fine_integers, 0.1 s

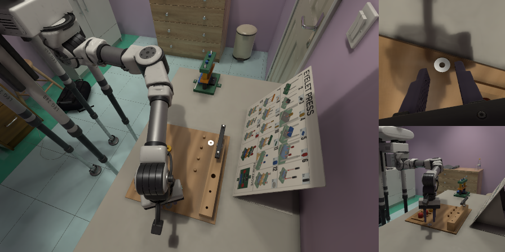R 723 -387 40, 0 0 -100, -87 -49 0, 36. Base. Camera 852 -489 639, -19 56 -81, 97 26 -5
72276,-38695,4048,27076,-15912,4,3578,0,0,0

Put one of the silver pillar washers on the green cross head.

72281,-38696,2782,27075,-15908,5,3578,4,1,0
